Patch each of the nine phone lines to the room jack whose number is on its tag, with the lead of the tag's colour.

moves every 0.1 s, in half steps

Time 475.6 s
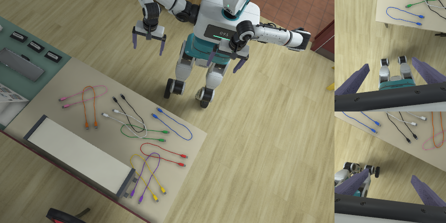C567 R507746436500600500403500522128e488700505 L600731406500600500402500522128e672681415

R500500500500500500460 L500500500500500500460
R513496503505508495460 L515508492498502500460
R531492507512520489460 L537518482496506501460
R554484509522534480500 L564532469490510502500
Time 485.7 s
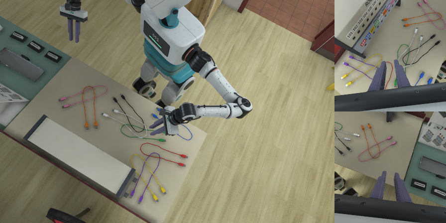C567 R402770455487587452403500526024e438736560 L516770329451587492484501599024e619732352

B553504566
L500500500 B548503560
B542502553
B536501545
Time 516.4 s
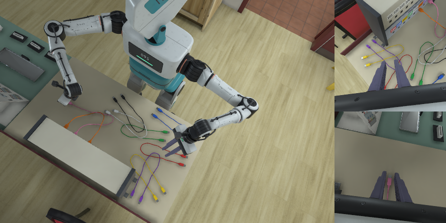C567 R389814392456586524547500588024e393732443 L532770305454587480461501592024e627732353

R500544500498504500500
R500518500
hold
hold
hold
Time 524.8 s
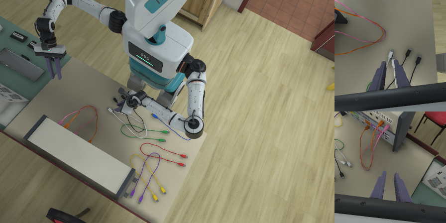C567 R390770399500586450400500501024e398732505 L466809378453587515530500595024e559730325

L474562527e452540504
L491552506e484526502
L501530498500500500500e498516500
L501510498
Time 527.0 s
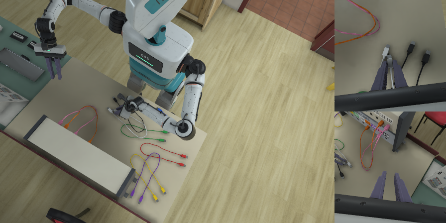C567 R390770399500586450400500501024e398733505 L465829379453587516532500595014e553744326

hold
hold
hold
L500478498
L497450497500498500500
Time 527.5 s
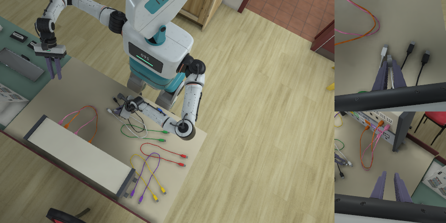C567 R390770399500586450400500501024e398733505 L464827379453587516532500595014e553743326

L496424493500492500500e507446494
L495406489500482500500e507436496
L493392481500468500500e502438501
L491388471500452500500e495436505
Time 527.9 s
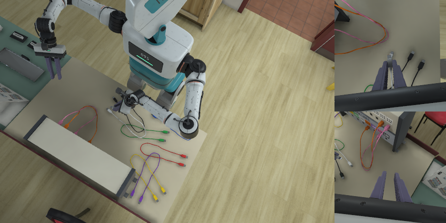C567 R390770399500586449400500501024e398732505 L463807376451586509519500598014e554731325

L482402447502442500500
L472418421502436500500
L466442399500432500500
L463462388498430500500e470472512
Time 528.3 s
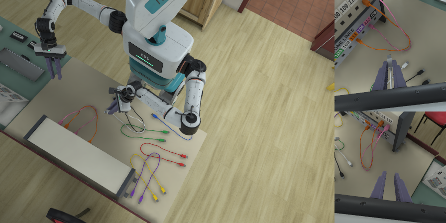C567 R390770399500586450400500501024e398732505 L458789360452587486472500596014e552721327

L462482382500430500500e464484511
L464500383500432500500e454496514
L467532395498438500500
L471560410498444500500
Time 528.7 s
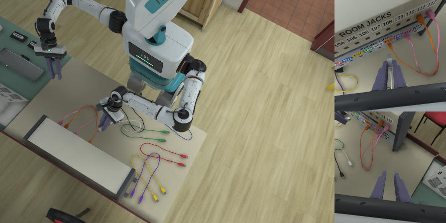C567 R390770399500586450400500501024e398732505 L451789336465587465429500570014e542720330

L480578439498456500500
L489584466498468500500
L494572483498484500500e471534509
L496554491
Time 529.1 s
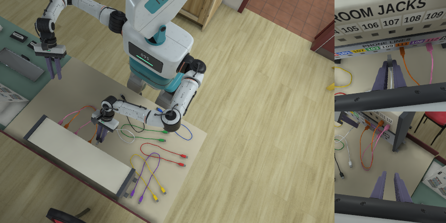C567 R390770399500586450400500501024e398732505 L447805326475587457413500550014e533729332

L497530495
hold
hold
hold
hold
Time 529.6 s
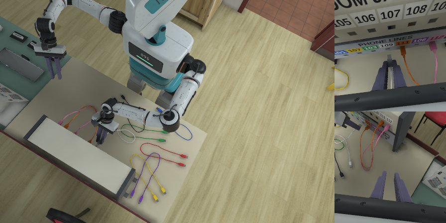C567 R390770399500586450400500501024e398733505 L447809326475587457413500550014e533731332

L495500487502500500500
L487500474
L487502474
L489500482
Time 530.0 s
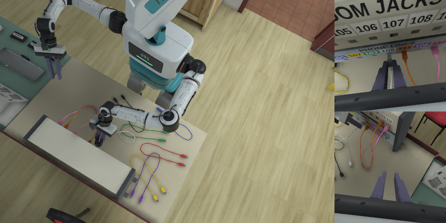C567 R390770399500586450400500501024e398733505 L445809322476587458413500550014e532732332

L492498485
L493498487500498500500
L493502489
hold
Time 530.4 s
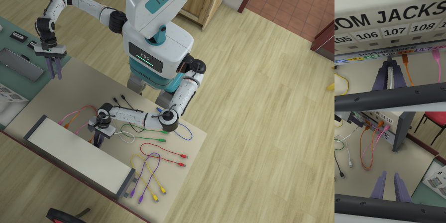C567 R391770400500586449400500501024e398733505 L444809320476587458413500549014e531732333

hold
L493502487
L489502480
L485502475
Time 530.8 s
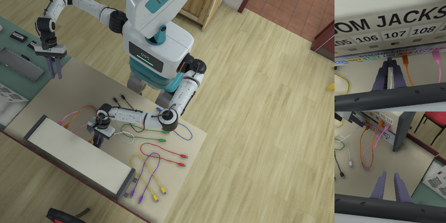C567 R391770400500586449400500501024e398733505 L443809319477588458413500549014e531732333

L484502471495502503500
L485504473493502506500
L488504478491500506500
R497504497502500500500 L493502487495500503500
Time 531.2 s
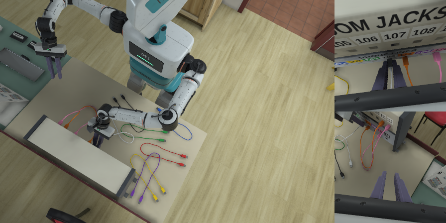C567 R391770400500586449400500501024e398733505 L443809318476587456413501549014e531733333

L499500496500500502500
L500500498502500501500
L500500498
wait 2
L500500498500500500510
hold
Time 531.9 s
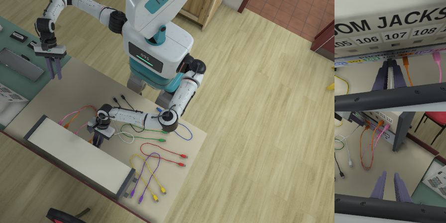C567 R390770399500587450400500501024e398732505 L443809318476587457413500549014e531733333

hold
hold
hold
hold
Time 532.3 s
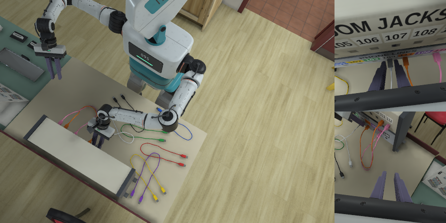C567 R390770399500587450400500501024e398732505 L443809318476587457413500549024e531733333

L504488507e504486499
L509466518e508470498
L515444533500510500500
L520430553500528500500
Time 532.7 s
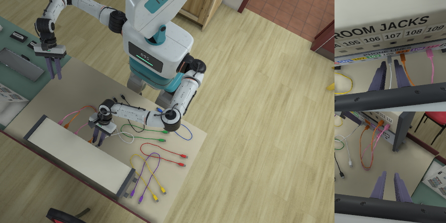C567 R390770399500587450400500501024e398732505 L445800324473587459416500554024e533728332

L520442569500548498500
L515468583500564498500
L510494588502572500500e549498483
L509510584502574500500e542502487
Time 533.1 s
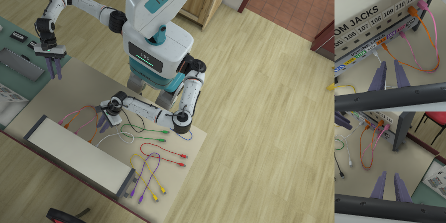C567 R390770399500587450400500501024e398732505 L448794341457587476451500587024e544723328

L509516582500574500500
L508516580500574500500
L510518578500574500500
L511522578500574500500
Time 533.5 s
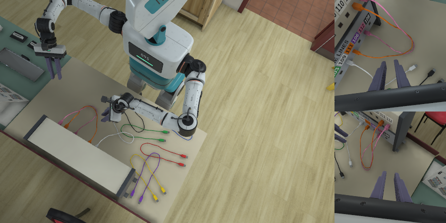C567 R390770399500587450400500501024e398732505 L450798359451587502504501600024e551727326

L513528577502576500500
L514536579502576500500e492530500
R500500500 L513546577500572502500e480538503
L514558573500568502500e474544504
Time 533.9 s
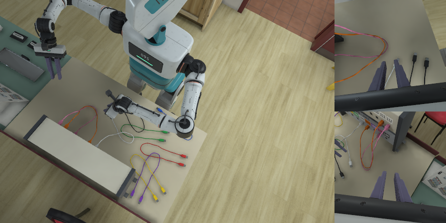C567 R390770399500587450400500501024e398732505 L453807376459587528556500583024e549734326

Re500496502 L513562552500550502500e477546506
L506558523500524500500
L501540504
L502522501
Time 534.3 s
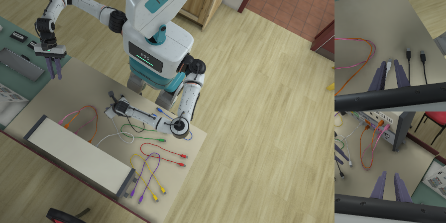C567 R391770399500587450400500501024e398732505 L455818381464586535569499572024e546742327

L500504500498500500500
hold
hold
L497504497500512500500
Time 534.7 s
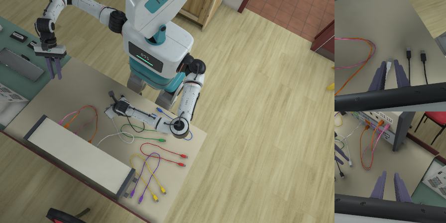C567 R391770399500587450400500501024e398732505 L455818381464587535570500571024e546742327

L495510495500524500500
L495514495500532500500
L495516495500534500500
L497522497500534500500
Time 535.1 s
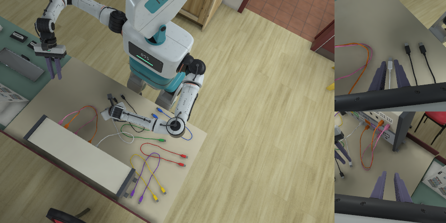C567 R390770399500587450400500501024e398732505 L453821379474587543585500553024e542746329

L497530495500532500500
L497536497500520500500
L498536499
L500524500
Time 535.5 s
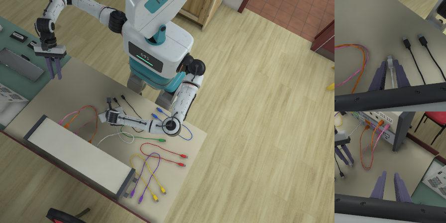C567 R390770399500587450400500501024e398732505 L453828379479587546591499542024e538752332

Le498494499
hold
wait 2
L500502500500500500476
hold
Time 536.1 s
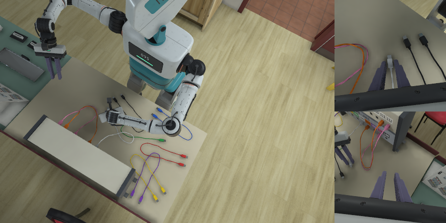C567 R390770399500587450400500501024e398732505 L453829379479587545591500542024e538751332

hold
hold
hold
hold
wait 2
